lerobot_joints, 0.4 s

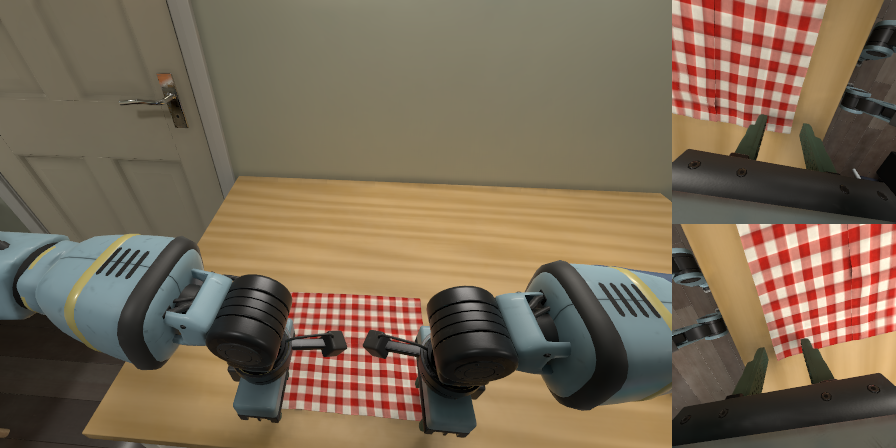R joints 110 34 -98 125 73 -84 3, 387 -108 812, 5 0 -100, 100 -1 5, 45. L joints 113 33 -102 125 75 -81 4, 383 108 810, 5 1 -100, -100 0 -5, 45. Torso joints 381. Base. Head 5 40. Camera 208 7 1292, 76 6 -65, 8 -100 0
{"right_j1.pos": 109.6, "right_j2.pos": 34.1, "right_j3.pos": -97.8, "right_j4.pos": 124.8, "right_j5.pos": 73.0, "right_j6.pos": -83.9, "right_j7.pos": 2.8, "right_grip.pos": 41, "left_j1.pos": 113.4, "left_j2.pos": 33.0, "left_j3.pos": -102.3, "left_j4.pos": 124.7, "left_j5.pos": 74.7, "left_j6.pos": -80.9, "left_j7.pos": 3.9, "left_grip.pos": 41, "t1.pos": 380.6, "forward.pos": 0.0, "left.pos": 0.0, "turn_left.pos": 0.0, "pan.pos": 4.6, "tilt.pos": 40.2}

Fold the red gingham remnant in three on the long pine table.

{"right_j1.pos": 107.5, "right_j2.pos": 33.9, "right_j3.pos": -99.2, "right_j4.pos": 123.9, "right_j5.pos": 70.2, "right_j6.pos": -82.7, "right_j7.pos": 2.7, "right_grip.pos": 41, "left_j1.pos": 111.2, "left_j2.pos": 32.6, "left_j3.pos": -103.6, "left_j4.pos": 123.5, "left_j5.pos": 71.9, "left_j6.pos": -79.6, "left_j7.pos": 3.8, "left_grip.pos": 41, "t1.pos": 380.6, "forward.pos": 0.0, "left.pos": 0.0, "turn_left.pos": 0.0, "pan.pos": 4.6, "tilt.pos": 40.1}
